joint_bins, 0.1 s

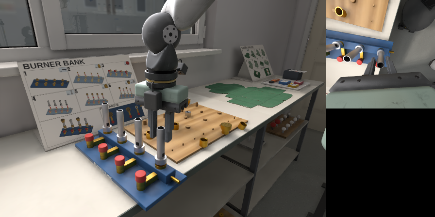R joints 58 46 43 104 -42 47 -32, 503 -228 133, 0 0 -100, -63 78 0, 29. Torso joints 544. Base. Camera 655 156 358, -35 -86 -36, -93 37 1

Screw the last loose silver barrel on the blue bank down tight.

133 132 136 128 120 132 88 68 128 128 128 128
